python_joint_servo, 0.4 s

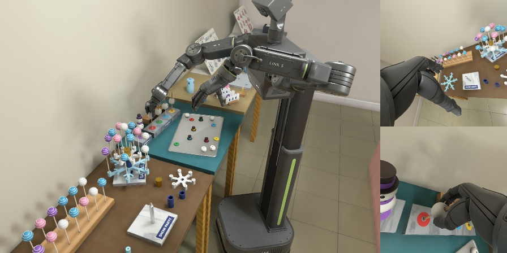R joints 76 27 -114 63 53 -70 118, 614 -279 115, 0 0 -100, 47 -89 0, 31, tips 12 18 104, 20 62 105, 5 62 105, -8 36 47, -19 35 43. L joints 19 114 2 118 103 -64 29, 427 376 532, 0 0 -100, -100 0 0, 81, tips 13 10 103, 18 -89 104, 3 -90 105, -11 -90 102, -24 -88 86. Torso joints 891. Base. Camera 638 1276 1058, -13 -82 -56, -99 16 0
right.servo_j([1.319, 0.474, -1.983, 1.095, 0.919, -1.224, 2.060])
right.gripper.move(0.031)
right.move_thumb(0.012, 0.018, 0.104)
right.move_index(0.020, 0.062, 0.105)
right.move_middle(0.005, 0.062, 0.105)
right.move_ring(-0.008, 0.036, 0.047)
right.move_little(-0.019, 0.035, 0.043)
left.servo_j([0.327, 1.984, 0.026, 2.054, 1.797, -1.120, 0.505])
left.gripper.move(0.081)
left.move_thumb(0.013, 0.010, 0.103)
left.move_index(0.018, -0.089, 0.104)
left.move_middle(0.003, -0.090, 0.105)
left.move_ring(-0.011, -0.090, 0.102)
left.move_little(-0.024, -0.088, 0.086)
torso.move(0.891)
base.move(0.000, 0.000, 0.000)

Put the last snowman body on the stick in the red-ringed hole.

right.servo_j([1.293, 0.456, -1.981, 1.057, 0.911, -1.204, 2.061])
right.gripper.move(0.016)
right.move_thumb(0.013, 0.036, 0.100)
right.move_index(0.020, 0.053, 0.103)
right.move_middle(0.004, 0.052, 0.102)
right.move_ring(-0.008, 0.036, 0.046)
right.move_little(-0.018, 0.035, 0.043)
